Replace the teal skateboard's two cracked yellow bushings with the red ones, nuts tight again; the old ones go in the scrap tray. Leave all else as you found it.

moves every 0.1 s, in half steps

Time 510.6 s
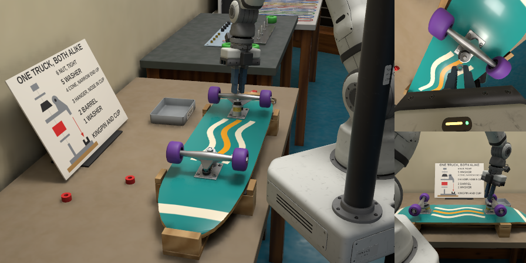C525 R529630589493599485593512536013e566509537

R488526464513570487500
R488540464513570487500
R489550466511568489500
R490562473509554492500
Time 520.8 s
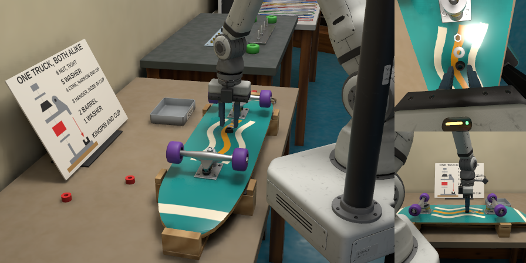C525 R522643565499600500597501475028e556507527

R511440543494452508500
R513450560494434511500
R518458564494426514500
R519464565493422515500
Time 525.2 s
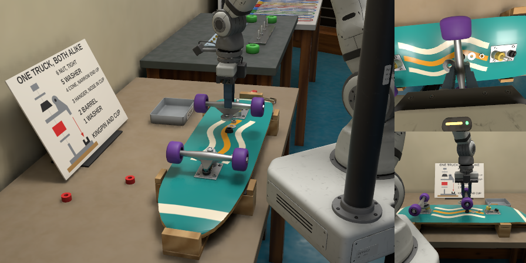C525 R521630561501600504527496596020e564500517

R473554412517500495500
R484534446510500499500
R495512480
R501498499
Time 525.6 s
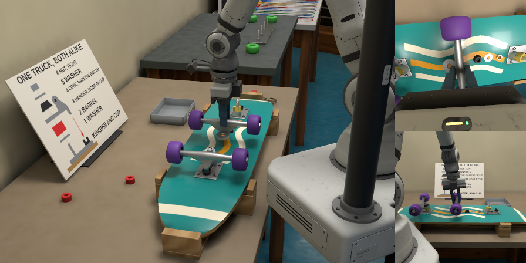C525 R518636552503599511527489596020e558501513

hold
hold
R500514500501500499500
R501528501
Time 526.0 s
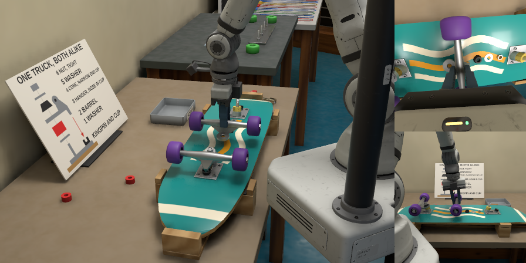C525 R518639552503599511527489596020e557501514

R500530500
R500516500
hold
R500504500
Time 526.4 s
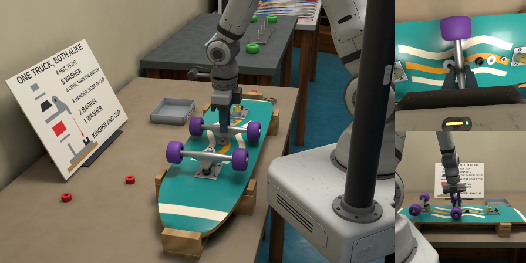C525 R518641552503599511527489596020e555503516

hold
hold
R500498500
hold
hold
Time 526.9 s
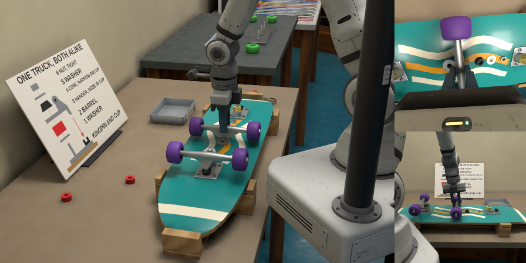C525 R518641552503599511527489596020e555503516

hold
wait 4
R500500500500500500510
R500500500500500500507
hold
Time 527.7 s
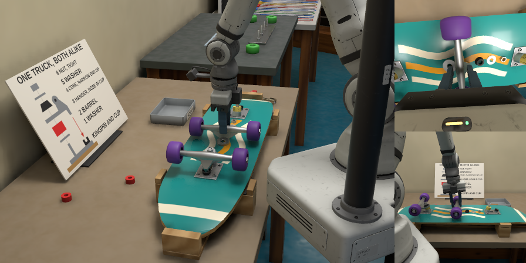C525 R518641552503599511527489596028e555503516

hold
R501494499
R500476497
R503456503497500500507
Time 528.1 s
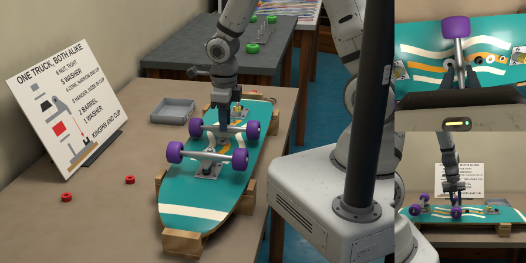C525 R518638552503599511527489596027e556502515

R511446534491500503500
R520450572483500505500
R530462605476500507500
R534474621472500508500
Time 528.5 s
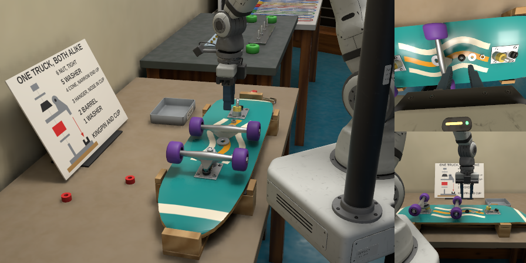C525 R522630564500600500528500596034e563501519

R535492625472500508500
R535508622473500507500
R533528608474500505500
R526536587480500505500
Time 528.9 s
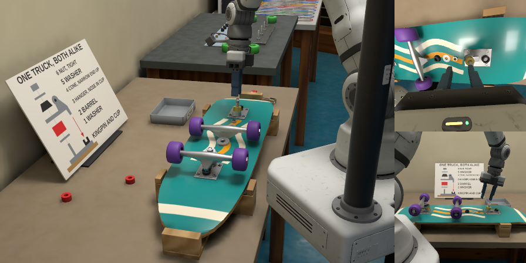C525 R528631588495598480527521594034e564510539

R515526550490500504500
R505510517
R500500500500500500500
hold
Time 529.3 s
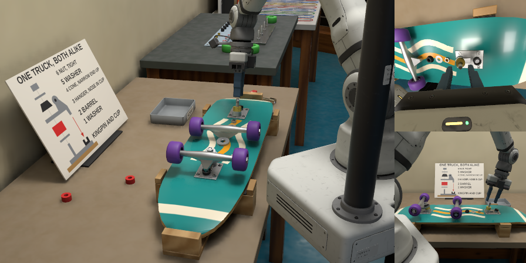C525 R530634595493597475527526593034e565516546

R500500500
hold
R500512494
R497534491
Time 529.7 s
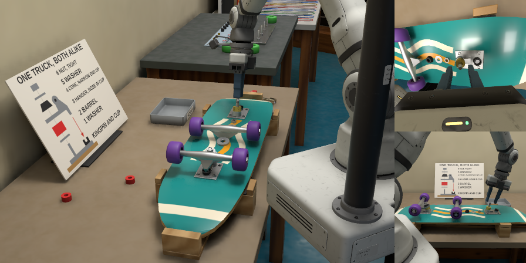C525 R530636594493597475527526593034e564516546

R494548489
R496544487
R497530491
R500516494
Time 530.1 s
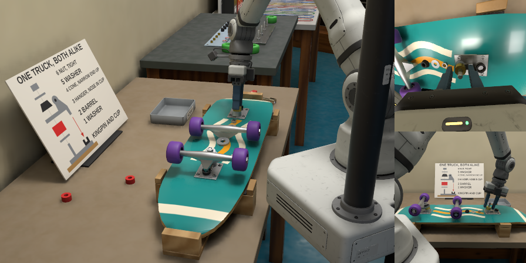C525 R530644592493597475527526593034e562519549

R500506497
hold
R501500501500500500483
hold
R500500500
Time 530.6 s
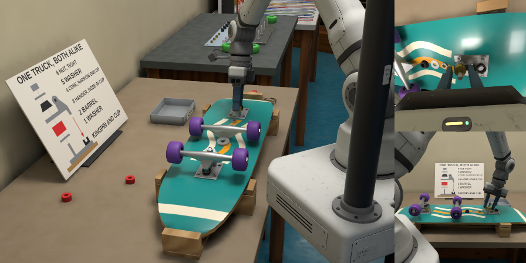C525 R530644592493597475527526593029e562519549

hold
hold
R501492501
R503478506
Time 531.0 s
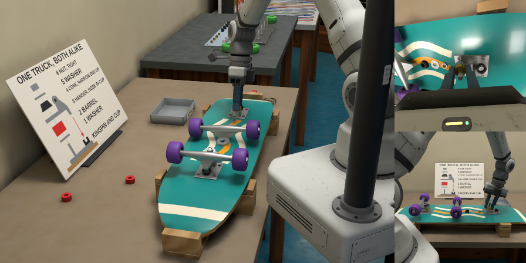C525 R530644592493597475527526593024e562519549

R503476506500500500490
hold
hold
hold
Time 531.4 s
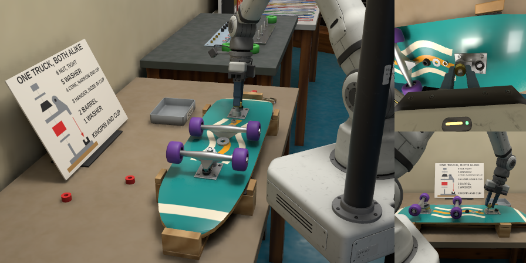C525 R530641593493597475527526593023e563518548

R500498500
hold
hold
hold
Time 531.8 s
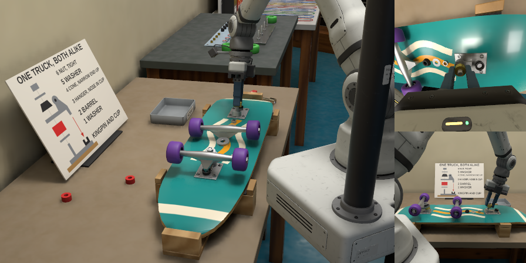C525 R530641593493597475527526593023e563518548

hold
R501482504
R503464509
R503452511
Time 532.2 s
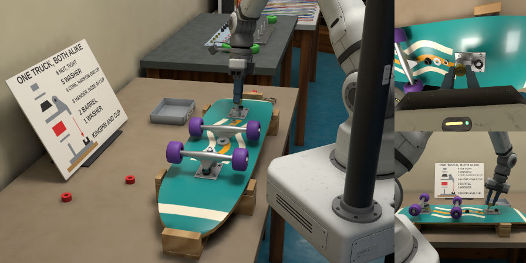C525 R530638594493597475527526593023e564517547

R503452511
R501456510
R496462513503500500500
R471478534509500497500
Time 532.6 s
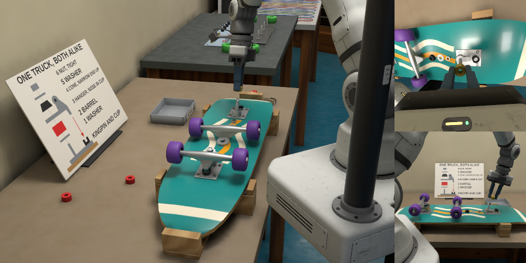C525 R530629596493597476527525593023e566514544

R444494560513500496500
R423506581517500495500
R415508591520500495500
R413510591523500495500
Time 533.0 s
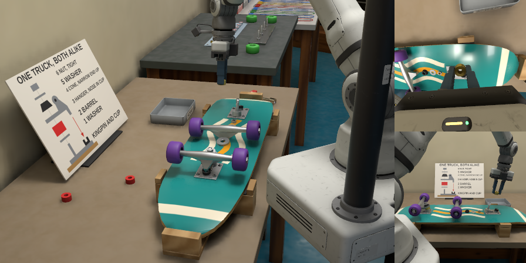C525 R517629611497599486527514595023e557522549

R413518588521500496500
R415536585517500497500
R421554580514500497500
R431576570
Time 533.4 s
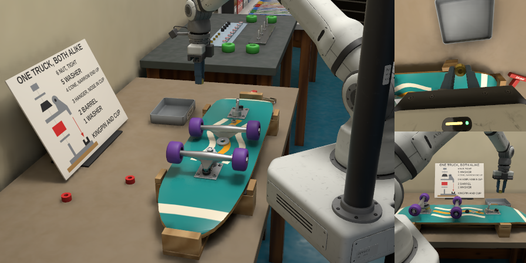C525 R502633626500600496528504596023e546538558

R440590561506500500500
R448594553
R456586543
R471554525
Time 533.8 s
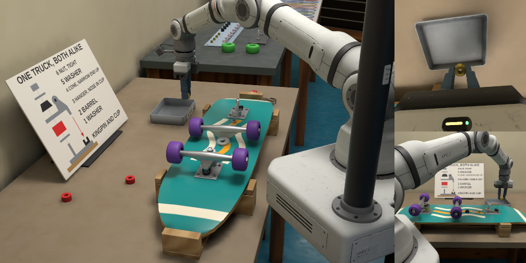C525 R489653639501600499528500596023e538564566

R490522510
hold
hold
hold
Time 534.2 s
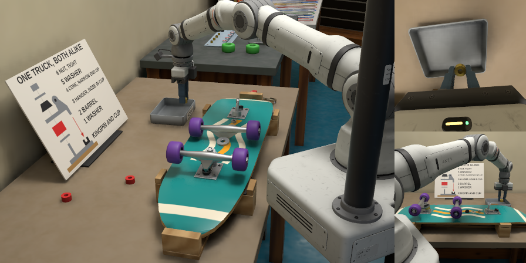C525 R488655640500600500528500596023e538568567

R499520499
R499538496
R499546496
R500538497
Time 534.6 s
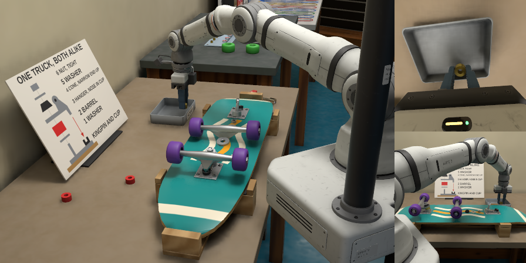C525 R487661640500600500528500596023e537572567

R501528499
R501520499
hold
R500504500
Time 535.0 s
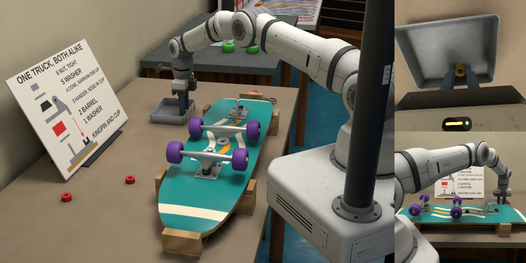C525 R488666639500600500528500596023e537574567

hold
hold
hold
R501500499500500500510
hold
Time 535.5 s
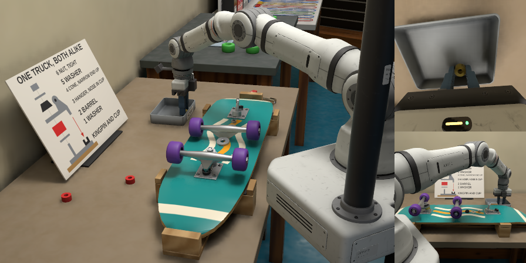C525 R488666639500600500528500596023e537574567

hold
hold
hold
hold
R500488500
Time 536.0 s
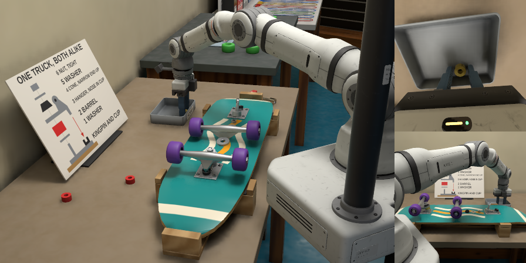C525 R488666639500600500528500596033e537574567

R500470500
R499448496
R497432489
R492434474500500500507
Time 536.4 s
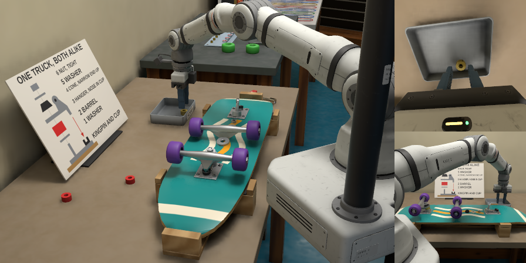C525 R487659639500600500528500596033e537568566

R486452455
R478476426
R469490396
R461498376
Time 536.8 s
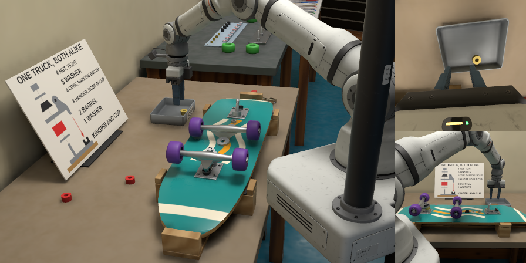C525 R484651628500600500528500596040e535552558

R459500369
R461500371
R462500369
R461500368
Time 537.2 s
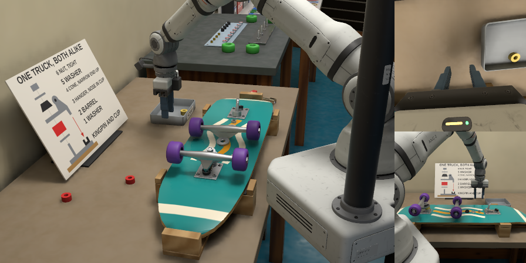C525 R475651599500600501528499596040e531539545

R459500369
R461498371
R461500371
R461500371
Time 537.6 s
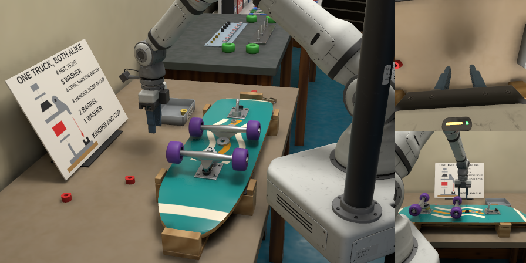C525 R467651572500600501528499596040e526532532

R461500371
R461500371
R459500369
R462512375
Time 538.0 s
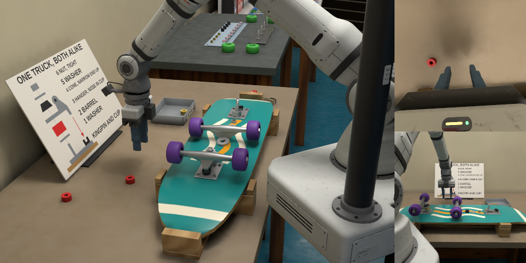C525 R459651546500600501528499596040e521528518

R466532385
R476538418
R486522460
hold
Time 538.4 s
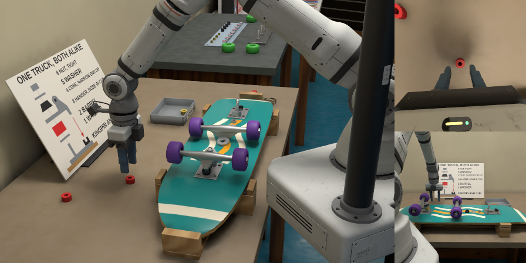C525 R454657529501600501527499596040e516531509

hold
R500500500
R500504500500500500493
R501522501
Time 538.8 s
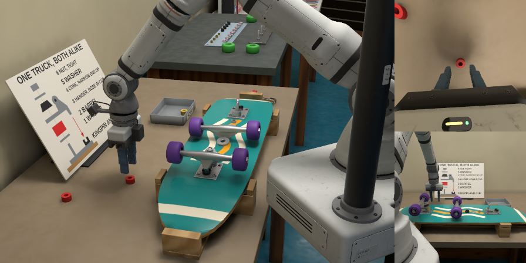C525 R454657529500600500527500596040e516531509

R501542504
R500548503
R500538500
R500522500
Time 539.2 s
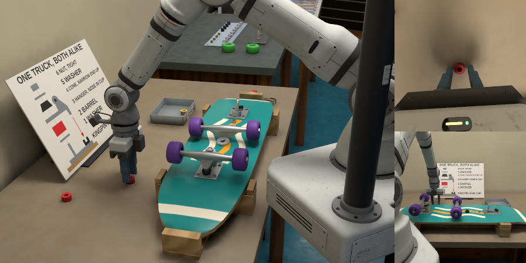C525 R454665529500600500528500596033e513536511

R501512499
hold
R500500500
R500498500500500500484
hold
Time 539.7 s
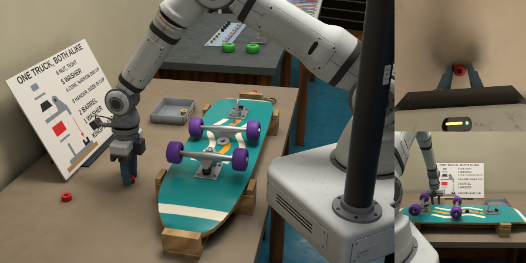C525 R454667529500600500527500596033e512537511

hold
R500500500
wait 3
R500500500500500500490
hold
hold
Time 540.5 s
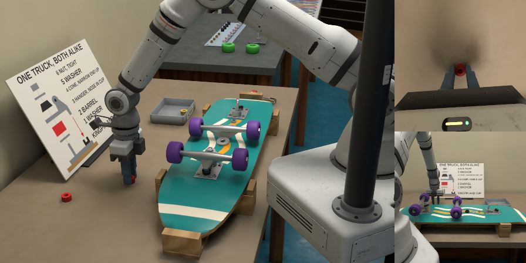C525 R454667529500600500527500596023e512537511

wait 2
R500488500
R504472501
R518442516
R538416533
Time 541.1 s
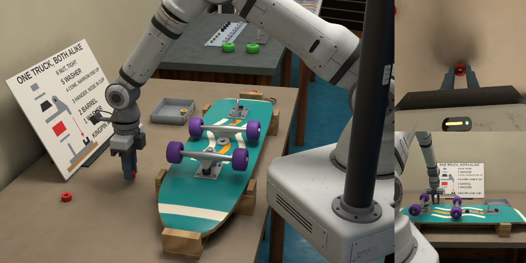C525 R455661530500600500527499596023e515533511

R553400549
R566398556
R570400560
R573404563499500499500
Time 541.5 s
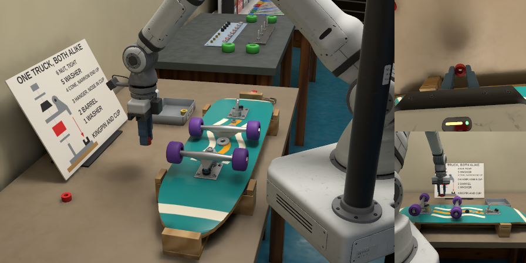C525 R467641541500600500527500596023e530518514

R580416570497500500500
R585432576494500500500
R594456582492500500500
R598474586490500501500
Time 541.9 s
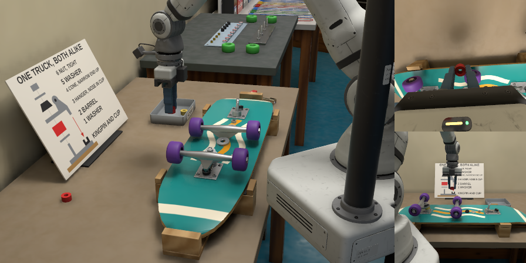C525 R484627556499600496528504596023e545509518

R599488588489500503500
R601492589487500504500
R601496589487500504500
R601498589487500501500
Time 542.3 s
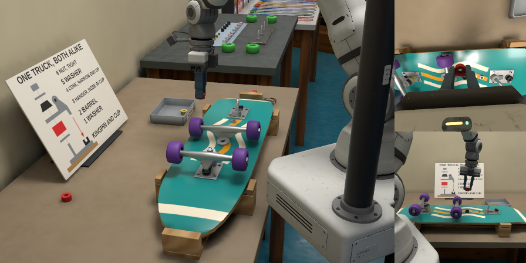C525 R502625572496599488527512595023e555508527

R599498588487500501500
R598498586489500503500
R595502580489500503500
R583506570489500503500
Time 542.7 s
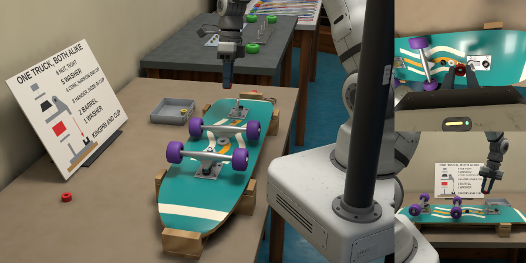C525 R524625591494597478527523594023e564511539

R552506545
hold
hold
hold
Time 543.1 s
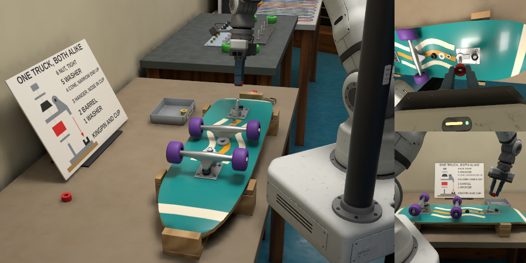C525 R531625597493597475527526593023e566513543

hold
hold
R500500500
hold
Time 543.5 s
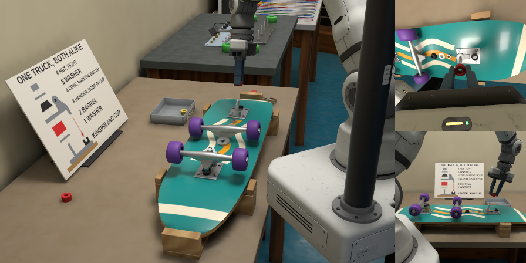C525 R531625597493597475527526593023e566513543

hold
R499524493
R496548487
R496550487
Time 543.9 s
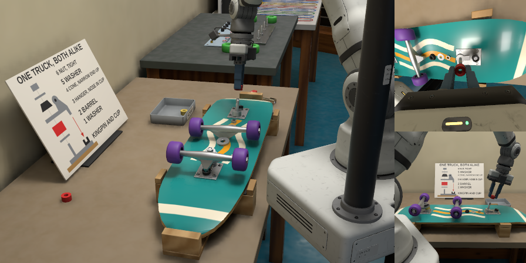C525 R531630596493597475527526593023e565514545

R497534491
R500520494
R500516494
hold
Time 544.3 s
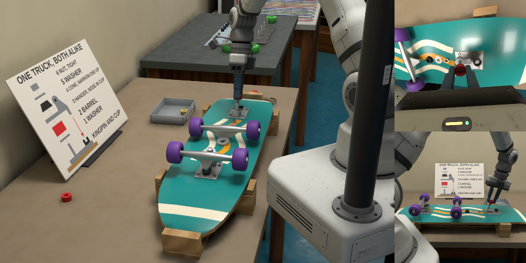C525 R530636594493597475527526593023e564516546

R499504499
hold
hold
R499514496
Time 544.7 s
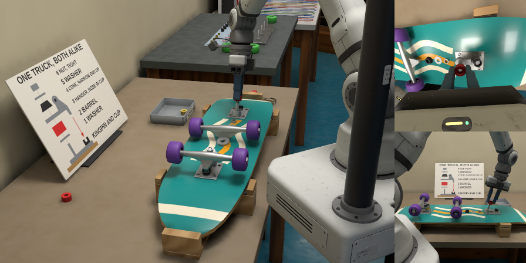C525 R530636594493597475527526593023e564516546

R499528493
R497536491
R499530493
R497522494
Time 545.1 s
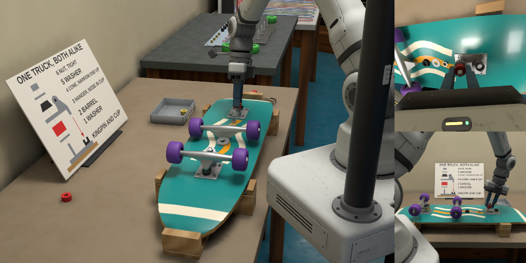C525 R530642593493597475527526593023e562518548

R499516496
hold
hold
hold
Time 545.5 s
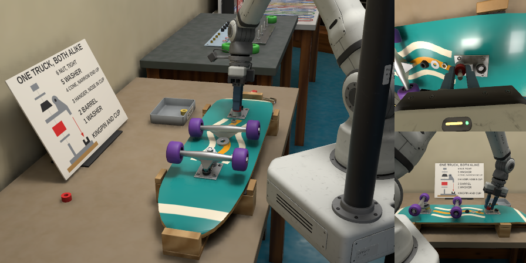C525 R530644592493597475527526593023e562519549

R500500500500500500510
R500500500500500500509
hold
hold
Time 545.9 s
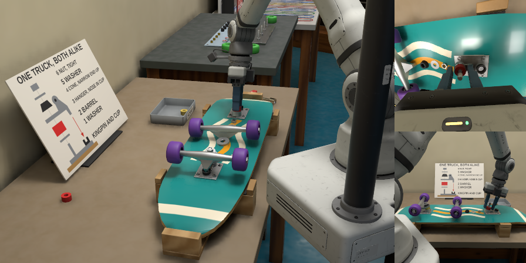C525 R529644592493597475527526593032e562519549

R501490501
R503470509
R504452513
R504446513
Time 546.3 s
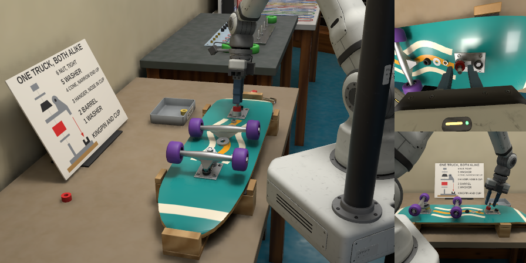C525 R530638594493597475527526593032e563517547

R497452489504500499496
R485462450513500496500
R474474411521500493500
R468488386527500493500
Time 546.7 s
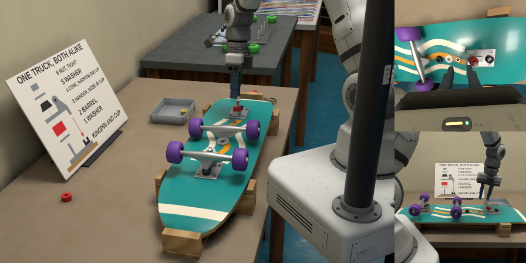C525 R527631582496599486527515595028e564509536

R466500377528500492500
R465506375528500492500
R466514382527500493500
R470528398523500495500
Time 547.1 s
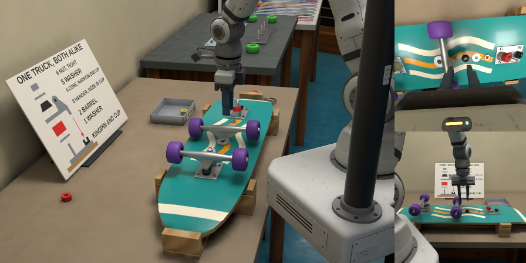C525 R520633558501600506527494596028e562501517

R480530428516500496500
R489518466
R497504491
hold
